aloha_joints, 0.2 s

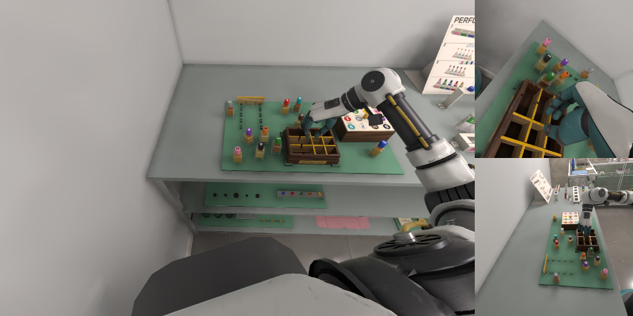R joints 14 61 102 93 -83 -51, 434 -394 87, 4 1 -100, 44 90 3, 13, tips 15 32 125, 24 60 125, 6 60 126, -10 41 65, -22 39 59. Torso joints 349. Base. Camera 78 -26 579, 55 -16 -82, -28 -96 1
[0.252, 1.066, 1.780, 1.625, -1.441, -0.888, 0.13, 0.015, 0.032, 0.125, 0.024, 0.060, 0.125, 0.006, 0.060, 0.126, -0.010, 0.041, 0.065, -0.022, 0.039, 0.059, 0.349, 0.000, 0.000, 0.000]

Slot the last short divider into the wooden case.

[0.341, 0.959, 1.799, 1.457, -1.476, -0.681, 0.13, 0.015, 0.033, 0.125, 0.024, 0.060, 0.125, 0.006, 0.060, 0.126, -0.010, 0.041, 0.065, -0.021, 0.039, 0.060, 0.349, 0.000, 0.000, 0.000]
